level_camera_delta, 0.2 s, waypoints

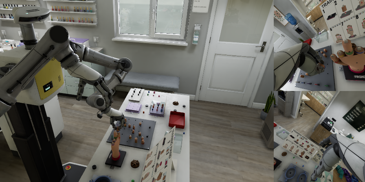R -155 379 608, 0 100 0, 97 0 -24, 104, tips 9 -10 133, 25 112 135, 7 113 135, -11 113 131. L -114 809 951, 1 100 1, -98 1 -21, 10, tips 16 -36 135, 26 -59 135, 7 -64 135, -11 -45 64. Base. Camera 951, 1 49 87, 100 -1 0

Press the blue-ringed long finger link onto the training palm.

R500500500500500500500 L497446470501521500490t500491497i499503499m500503499r500500499 B500500500
